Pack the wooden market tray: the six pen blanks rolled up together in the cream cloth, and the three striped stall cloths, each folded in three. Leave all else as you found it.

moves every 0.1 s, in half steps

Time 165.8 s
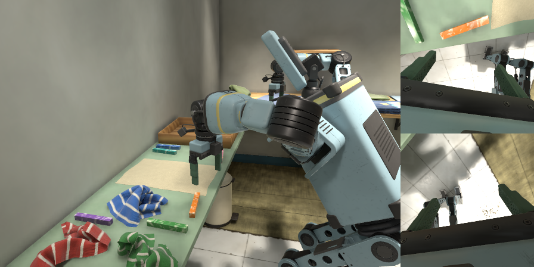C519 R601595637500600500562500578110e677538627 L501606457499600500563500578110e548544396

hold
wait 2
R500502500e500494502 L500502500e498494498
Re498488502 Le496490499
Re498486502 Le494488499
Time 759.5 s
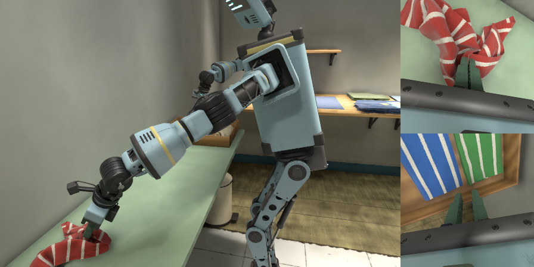C519 R493611679475597508408474528018e572539710 L416627415450586506504496600001e508550443

hold
L500500500
hold
L502496502500500498500
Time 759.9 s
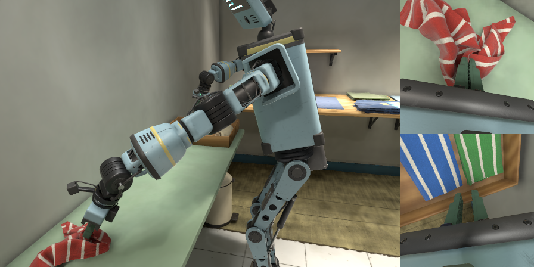C519 R493611679475597508408474528018e572539710 L416627415450586506505496600001e508550443

L508484509499502496500
L516470517497504495500
L529458529492506491500
L537454539492508490500
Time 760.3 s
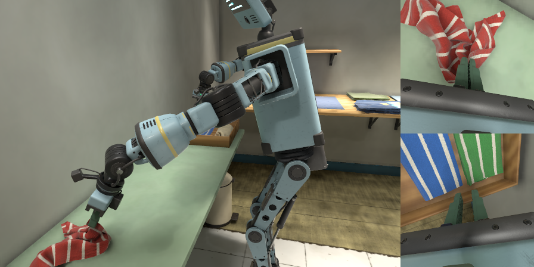C519 R493611679475597508408474528018e572539710 L421620420454589504508500600001e513544438

L543460550495514487500
L545472556497518484500
L547476559497520484500
L548474561497522484500
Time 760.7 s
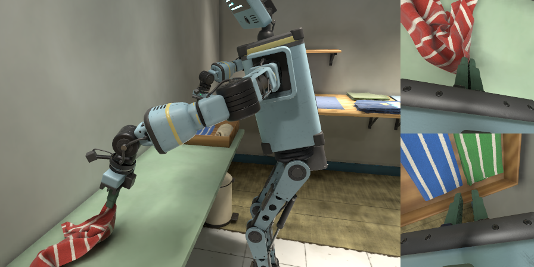C519 R493611679475597508407474528018e572539710 L431613432465593506521502598001e522539432

L548474561497522484500
L547476559496520482500
L547476559496520482500
L545476560497520484500
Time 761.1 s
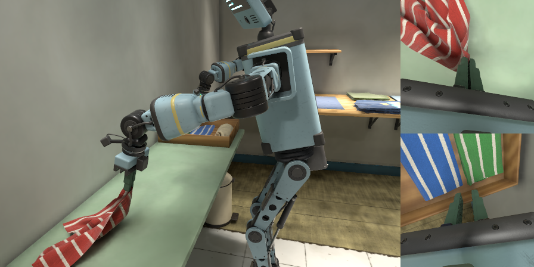C519 R493611679475597508408474528018e572539710 L441608445477597507536502593001e528537430

L544478562497520484500
L542482565497520486500
L537490568496520491500
L533496569496518493500
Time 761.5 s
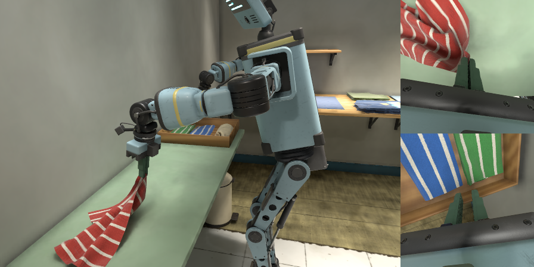C519 R493611679475597508408474528018e572539710 L450604460486599506550501587001e529536430

L531500571496516493500
L531500571497516495500
L531498571497518495500
L531498571497518495500
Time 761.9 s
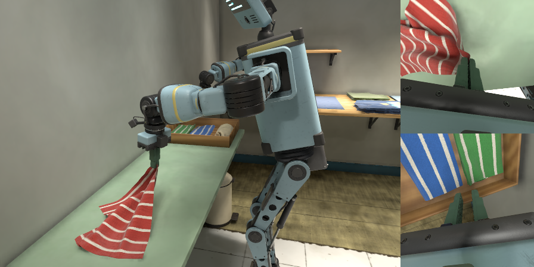C519 R493611679475597508408474528018e572539710 L457604475491599505560502580001e526537431

L531498571497516495500
L531498571497516495500e468498513
L531498569496516493500e463496518
L530498571497518495500e459498521
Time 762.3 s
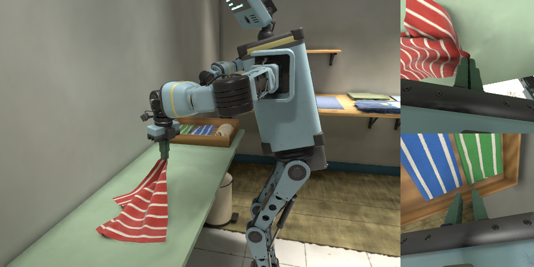C519 R493611679475597508408474528018e572539710 L464604491496600503570501572001e519537434

L531502571495518495500
L529498569495516495500
L525502570499514494500
L520510574499512496500
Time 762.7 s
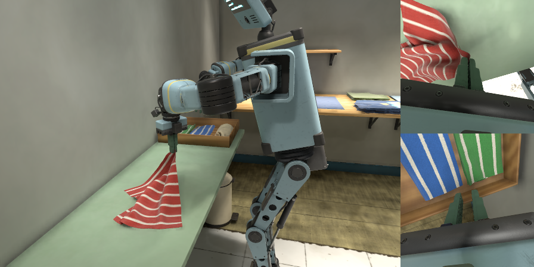C519 R493611679475597508408474528018e572539710 L470604507500600500578500563001e509537440

L513516573500508498500
L511520573500506500500
L510520574500506500500e447506550
L508520574502506500500
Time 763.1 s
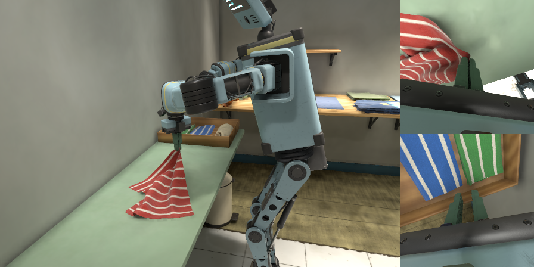C519 R493611679475597508408474528018e572539710 L472608524500600500581500559001e497539450

L508520574502506500500
L510522574500506500500
L508520574500506502500
L510520574500506502500
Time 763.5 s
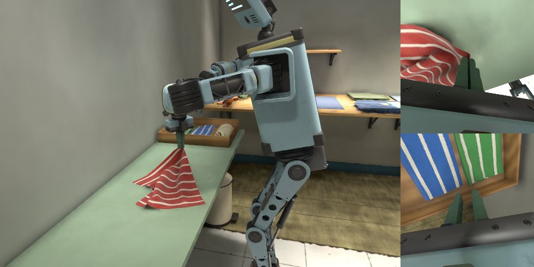C519 R493611679475597508407474528018e572539710 L474613540500600500583500555001e487543464

L508520574500506500500e464510569
L503522573e466510571
L493522571502498500500
L486526570502494500500
